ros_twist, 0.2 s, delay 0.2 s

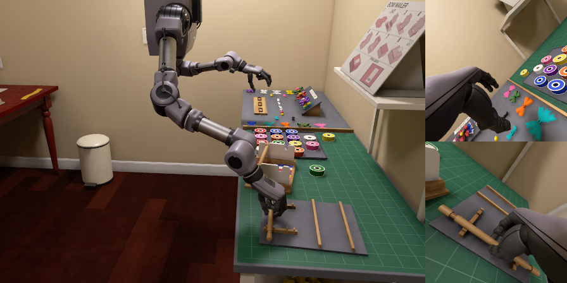R 413 -630 33, 0 2 -100, 100 -8 0, 9, tips 15 35 124, 22 59 125, 5 59 125, -11 40 63, -27 38 57. L 409 311 216, 42 0 -91, -88 26 -41, 73, tips 15 -3 125, 24 -90 126, 5 -91 125, -11 -40 66, -27 -38 59. Base. Camera 313 -1620 670, -8 92 -38, 100 9 0

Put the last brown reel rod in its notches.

right_twist: {linear: {x: 0.012, y: 0.057, z: 0.181}, angular: {x: 0.00, y: 0.00, z: -0.05}}
right_gripper: {position: 0.000}
right_thumb: {thumb_x: 0.000, thumb_y: 0.000, thumb_z: 0.000}
right_index: {index_x: 0.000, index_y: 0.000, index_z: 0.000}
right_middle: {middle_x: 0.000, middle_y: 0.000, middle_z: 0.000}
right_ring: {ring_x: 0.000, ring_y: 0.000, ring_z: -0.008}
right_little: {little_x: 0.000, little_y: 0.000, little_z: -0.005}
left_twist: {linear: {x: 0.000, y: 0.000, z: 0.000}, angular: {x: 0.00, y: 0.00, z: 0.00}}
left_gripper: {position: 0.073}
left_thumb: {thumb_x: 0.000, thumb_y: 0.000, thumb_z: 0.000}
left_index: {index_x: 0.000, index_y: 0.000, index_z: 0.000}
left_middle: {middle_x: 0.000, middle_y: 0.000, middle_z: 0.000}
left_ring: {ring_x: 0.000, ring_y: 0.000, ring_z: 0.000}
left_little: {little_x: 0.000, little_y: 0.000, little_z: 0.000}
cmd_vel: {linear: {x: 0.000, y: 0.000}, angular: {z: 0.00}}
